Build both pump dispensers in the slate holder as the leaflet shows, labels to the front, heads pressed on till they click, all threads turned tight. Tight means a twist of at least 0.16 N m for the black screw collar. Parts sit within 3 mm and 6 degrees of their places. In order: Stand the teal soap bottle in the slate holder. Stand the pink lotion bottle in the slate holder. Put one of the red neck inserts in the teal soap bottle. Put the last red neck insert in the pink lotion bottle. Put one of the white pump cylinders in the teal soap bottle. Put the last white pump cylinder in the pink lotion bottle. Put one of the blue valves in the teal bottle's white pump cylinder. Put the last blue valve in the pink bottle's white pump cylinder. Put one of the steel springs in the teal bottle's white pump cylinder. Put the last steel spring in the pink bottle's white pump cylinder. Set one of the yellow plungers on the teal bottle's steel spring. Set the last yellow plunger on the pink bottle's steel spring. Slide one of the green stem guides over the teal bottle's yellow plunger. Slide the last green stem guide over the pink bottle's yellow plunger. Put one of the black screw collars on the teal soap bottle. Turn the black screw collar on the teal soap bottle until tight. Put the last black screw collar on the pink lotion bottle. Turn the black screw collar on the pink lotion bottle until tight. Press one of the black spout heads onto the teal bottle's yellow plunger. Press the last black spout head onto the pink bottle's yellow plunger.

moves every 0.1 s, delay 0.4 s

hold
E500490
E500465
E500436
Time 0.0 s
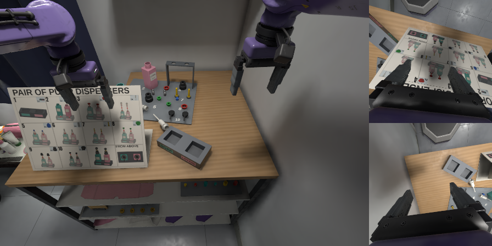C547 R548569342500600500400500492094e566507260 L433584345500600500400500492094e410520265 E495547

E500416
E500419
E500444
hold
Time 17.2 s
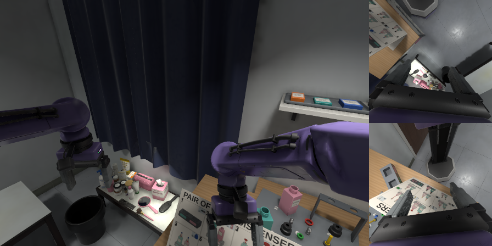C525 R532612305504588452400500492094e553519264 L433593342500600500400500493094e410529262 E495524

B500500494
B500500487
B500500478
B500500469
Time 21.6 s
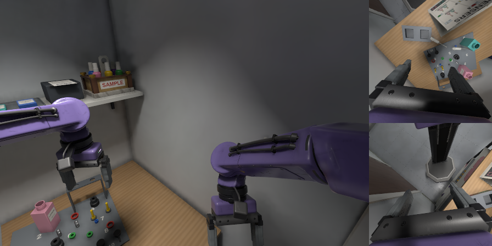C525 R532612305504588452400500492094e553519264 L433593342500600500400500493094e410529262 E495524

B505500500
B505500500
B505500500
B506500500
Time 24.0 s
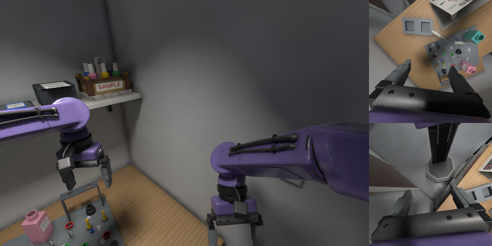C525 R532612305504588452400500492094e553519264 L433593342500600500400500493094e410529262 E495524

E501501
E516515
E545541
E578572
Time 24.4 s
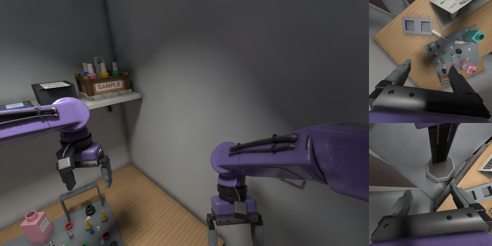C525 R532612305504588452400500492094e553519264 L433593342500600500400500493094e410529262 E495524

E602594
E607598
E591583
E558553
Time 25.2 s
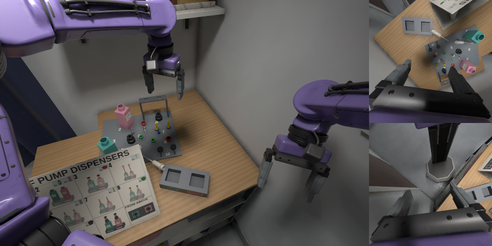C551 R566601284480588456409500541094e565508238 L497583364500600500409500541094e439518305 E524551

hold
hold
L494499505500492500486
L487499510500483500500
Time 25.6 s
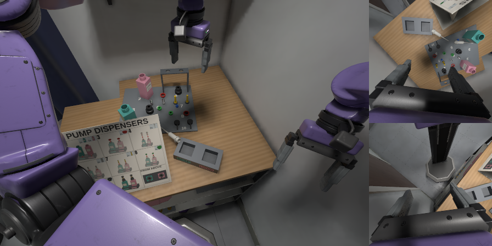C554 R569600281478588458412500547094e566507235 L506582365500600500412500547094e443517309 E528554

L476507519500469500500
L468518526500459500500
L462527531500451500500e499504504
L460530532500449500500e500505506
L459531530500448500500e500505507
L458530526500447501500e501504505
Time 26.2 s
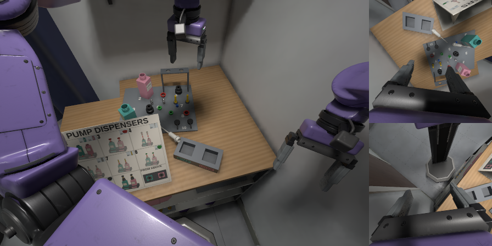C554 R569600281478588458412500547094e566507235 L502582368500600500405500532080e443517309 E528554

L457529520501447501500e500503503
L456527514501447501500
L454526507501448500500
L453525501501448500500
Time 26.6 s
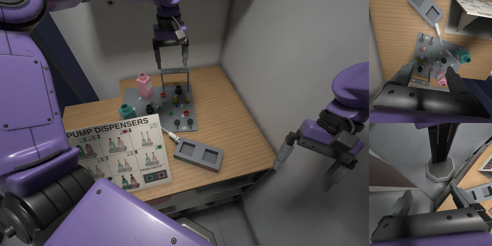C554 R569600281478588458412500547094e566507235 L489592378500600499404500473080e443518310 E528554

L451524494500448500500
L451524488500447500500e496492490
L449523482500447500500e496491488
L449522477500448501500e497490487
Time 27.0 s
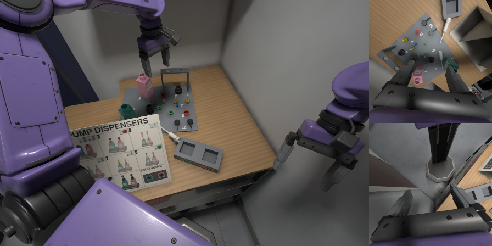C554 R569600281478588458412500547094e566507235 L472602384500600500445500417080e443518311 E528554

L448522475500448501500e499491488
L450524475500450501500
L458534479500458500500
L468543485500469500500
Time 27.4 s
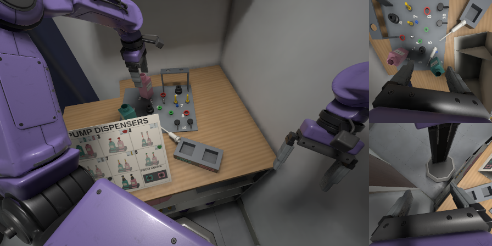C554 R569600281478588458412500547094e566507235 L455611380501600500505500400080e442516307 E528554

L482545491500482500500
L491538496500491501500
L498524498
hold
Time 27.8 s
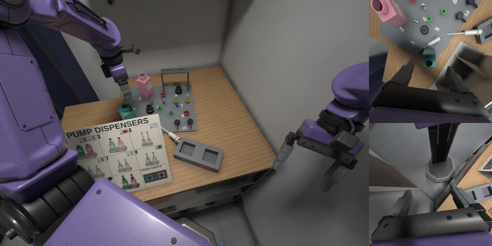C554 R569600281478588458412500547094e566507235 L440619373500600500553500415080e441514305 E528554

hold
hold
hold
L500511501
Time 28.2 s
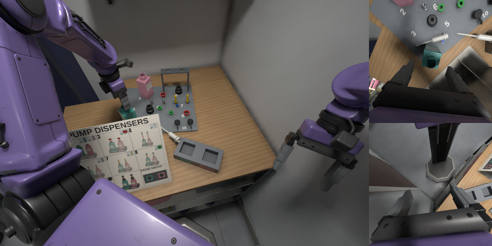C554 R569600281478588458412500547094e566507234 L436632371500600500567500426080e442519311 E528554

L500521501
L501530500
L501531500500501500500e495517516
L501530500
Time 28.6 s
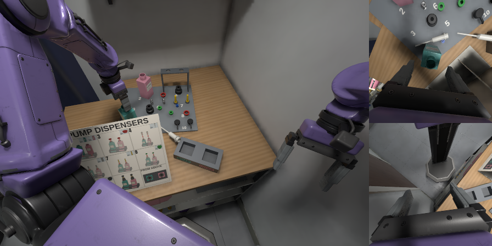C554 R569600281478588458412500547094e566507235 L436633371500600500567500425080e442519312 E528554

L501527500
L500518500
hold
L500502500
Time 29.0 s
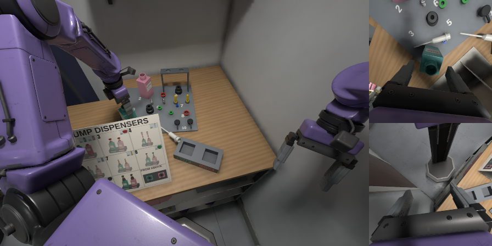C554 R569600281478588458412500547094e566507235 L436643371500600500566500425080e441525317 E528554

L500500499500500500464
hold
hold
hold
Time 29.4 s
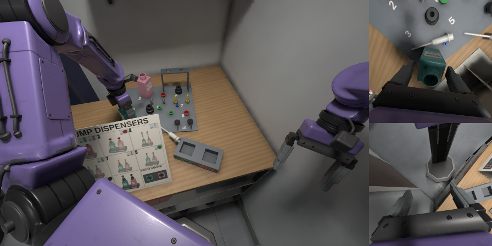C554 R569600281478588458412500547094e566507235 L436648371500600500566500425080e441527319 E528554

hold
hold
L500484500
L501467501500501500500
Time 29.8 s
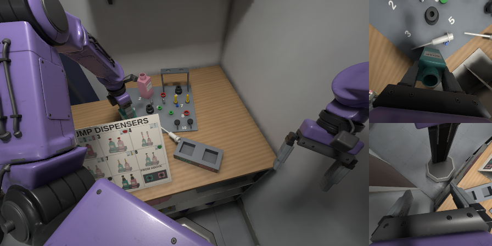C554 R569600281478588458412500547094e566507235 L436648371500600500566500425055e441527319 E528554

L508447501500507500500
L517440501500516500500
L532447501500530500500e501477474
L545461503500542500500
L553473504499550500500
L556479505499553500500
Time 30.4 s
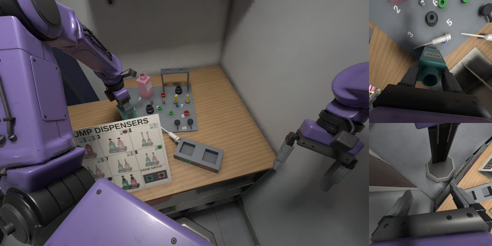C554 R569600281478588458412500547094e566507235 L437637371500600500563500422055e442520312 E528554

L555481501499554499500e497499499
L555484496500554499500e496500500
L553487488500554499500e494500500
L551492482500554499500e496501500
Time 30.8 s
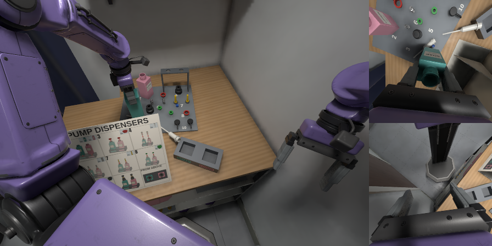C554 R569600281478588458412500547094e566507235 L450624372500600500527500404055e443516308 E528554

L549497474500553499500e496501500
L547502467500553499500e497501500
L545507458500553500500e498500500
L544512451500554500500e499501502
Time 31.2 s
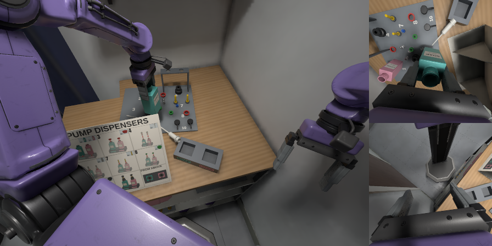C554 R569600281478588458412500547094e566507235 L468619371500600500463500407055e442516307 E528554

L542515446500554500500
L541517444499553499500
L539519446499550499500
L535523452499544499500e514508511
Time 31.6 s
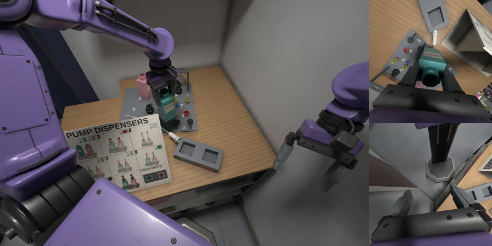C554 R569600281478588458412500547094e566507235 L487619358500600500411500454055e441516307 E528554

L524527466499531500500e516511514
L513529481499517500500
L504522493
hold
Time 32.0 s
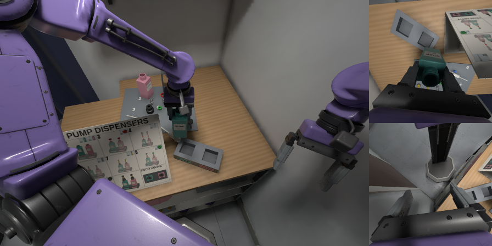C554 R569600281478588458412500547094e566507235 L499624342500600500400500508055e444516308 E528554

hold
hold
hold
L500510502
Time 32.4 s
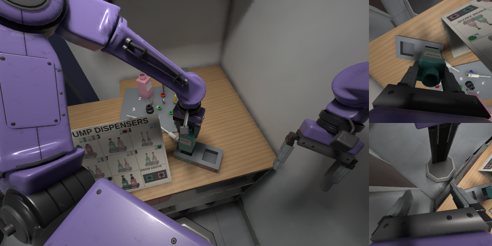C554 R569600281478588458412500547094e566507235 L505634333500600499407500536055e449520313 E528554

L499520504501499499500
L499527503
L499526502
L500524500
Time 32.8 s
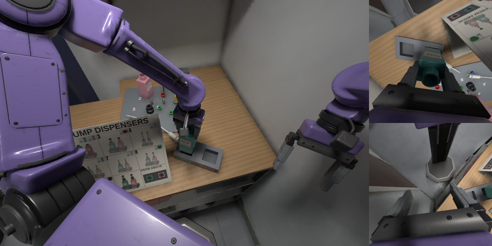C554 R569600281478588458412500547094e566507235 L505634333500600500407500536055e449520313 E528554

L500521500
L500515500
hold
hold
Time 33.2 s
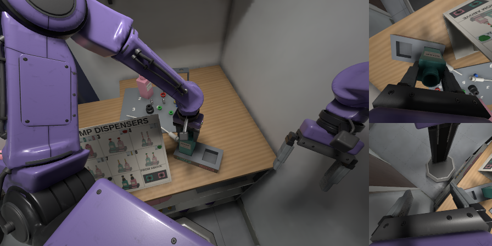C554 R569600281478588458412500547094e566507235 L505642334501600500406501535055e454523315 E528554

hold
L500500500
L500500500500500500517
hold
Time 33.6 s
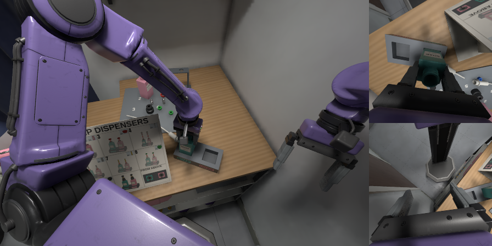C554 R569600281478588458412500547094e566507235 L505647334501600500406500535055e457525317 E528554

hold
hold
L500497500
L500486500e489495497
L500471500e480489492
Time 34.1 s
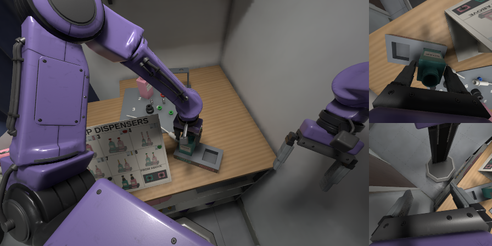C554 R569600281478588458412500547094e566507235 L505647334501600500406501535072e457525317 E528554

L499453501500499500500e471482485
L496443505499495501508e467480480
L487448518497481501500e469485482
L477461533495466501500e476492488
L470474545494454501500e483497495
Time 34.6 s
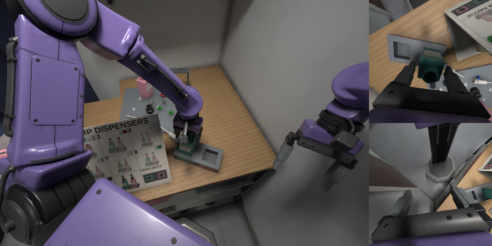C554 R569600281478588458412500547094e566507235 L505642334501600501406501535072e452522315 E528554

L467481551494449500500e488501499
L467484552494448499500e490503502
L467485552494447498500e492505504
L468486551495448498500e494506506
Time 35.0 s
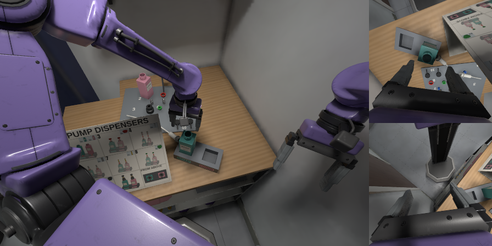C554 R569600281478588458412500547094e566507235 L500625341501600498401501511080e442518310 E528554

L468489552495448497500
L468492552496448496500
L468495553497448495500
L468498554498448495500
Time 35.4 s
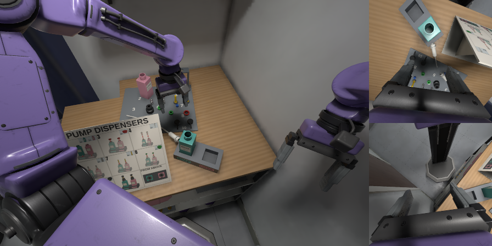C554 R569600281478588458412500547094e566507235 L490620356505600492409501458080e440519310 E528554

L468501554499448495500e498515514
L467504555500448495500
L467507555501448495500
L466510556502448494500
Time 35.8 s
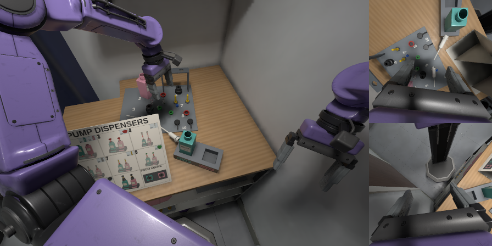C554 R569600281478588458412500547094e566507235 L478617377516598493458500409080e439523314 E528554

L467512556503448495500
L466513556504448495500
L466515555504449496500
L466518553505451496500
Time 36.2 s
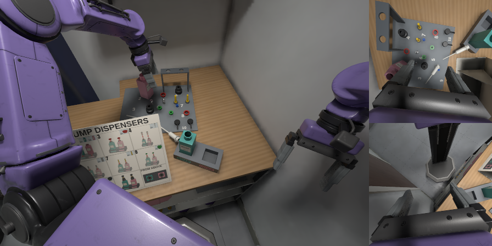C554 R569600281478588458412500547094e566507235 L467618396523597504519499402080e439529320 E528554

L470521547505457497500
L479526533504470499500
L488528518503483500500
L496521507
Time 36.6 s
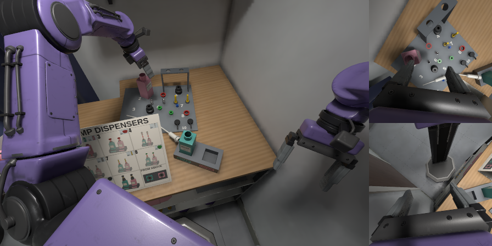C554 R569600281478588458412500547094e566507235 L457622412522596519567499426080e441536325 E528554

L500511502
hold
hold
hold
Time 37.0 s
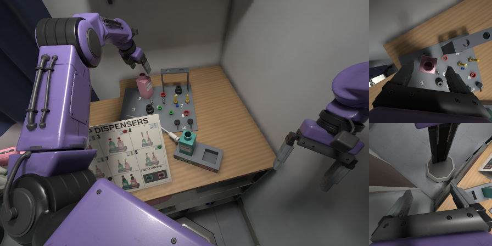C554 R569600281478588458412500547094e566507234 L448630425515594530591499459080e445546331 E528554

L500509499500503500500
L499519498500505500500
L499528497500505500500
L499530498
